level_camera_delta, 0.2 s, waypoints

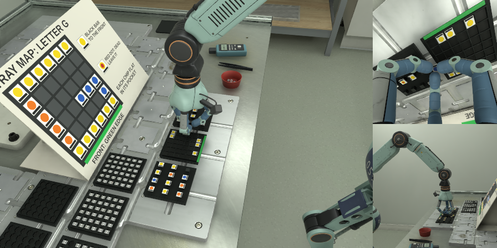R -19 583 581, 0 100 1, -97 0 -26, 9, tips 0 -12 133, 10 6 133, -11 7 133. Base. Camera 606, -3 70 71, 100 5 0

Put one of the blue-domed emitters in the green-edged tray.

R499509488500500500491t500504497i495497496m505497496
